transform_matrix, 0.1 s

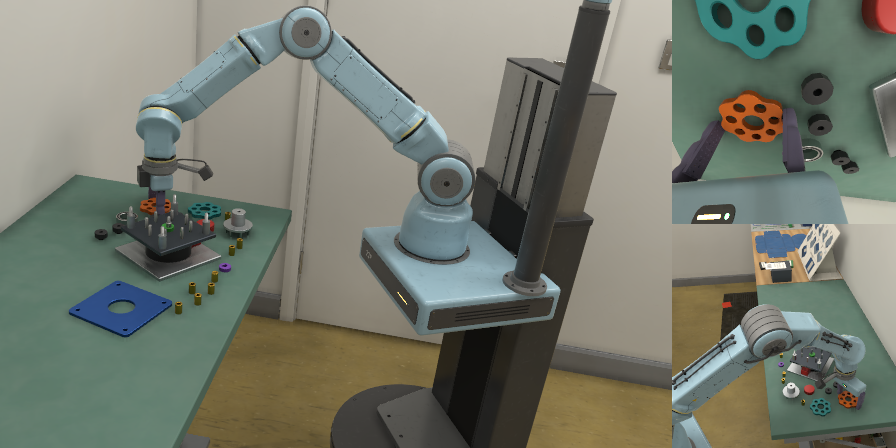R 625 -146 13, 0 -1 -100, -6 100 0, 72. Base. Camera 825 1254 692, -35 -83 -44, -93 34 11
matrix: -0.998 -0.061 -0.002 0.625 -0.061 0.998 -0.005 -0.146 0.003 -0.005 -1.000 0.013; gripper: 0.072
base: 0.000 0.000 0.000

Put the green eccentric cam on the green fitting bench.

matrix: -0.998 -0.061 -0.002 0.625 -0.061 0.998 -0.006 -0.144 0.002 -0.006 -1.000 0.016
